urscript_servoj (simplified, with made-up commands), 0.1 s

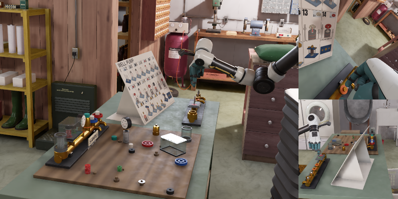R joints 24 33 88 -5 -103 71, 451 -538 1032, -1 0 -100, 11 -99 0, 13, tips 15 27 124, 15 66 125, 6 43 75, -10 40 66, -21 39 59. Torso joints 446. Base. Camera 664 1329 1482, 0 -96 -28, -100 -1 4
servoj([0.4170, 0.5741, 1.5295, -0.0953, -1.8002, 1.2308])
rq_move(221)
set_thumb([0.015, 0.027, 0.124])
set_index([0.015, 0.066, 0.125])
set_middle([0.006, 0.043, 0.075])
set_ring([-0.010, 0.040, 0.066])
set_little([-0.021, 0.039, 0.059])
set_torso([0.446])
set_base([0.000, 0.000, 0.0000])

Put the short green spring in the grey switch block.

servoj([0.4185, 0.5712, 1.5300, -0.0993, -1.8019, 1.2295])
set_thumb([0.015, 0.026, 0.124])
set_middle([0.006, 0.044, 0.075])
set_base([0.001, 0.002, 0.0070])
